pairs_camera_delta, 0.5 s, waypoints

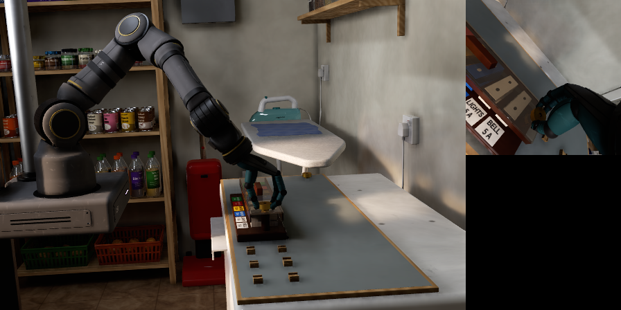R 67 101 1142, 4 98 19, 99 -6 8, 19, tips 11 23 104, 20 55 105, 5 55 105. Base. Camera 399, -4 -98 -18

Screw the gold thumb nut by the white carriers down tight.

position x=+0 y=-2 z=-1 rotation rx=+0.0 ry=+0.8 rz=+0.4 grip=+3 thumb thumb_x=+0 thumb_y=-1 thumb_z=+0 index index_x=+0 index_y=+1 index_z=+0 middle middle_x=+0 middle_y=+2 middle_z=+0 | base forward=+0 left=-1 turn_left=+0.0
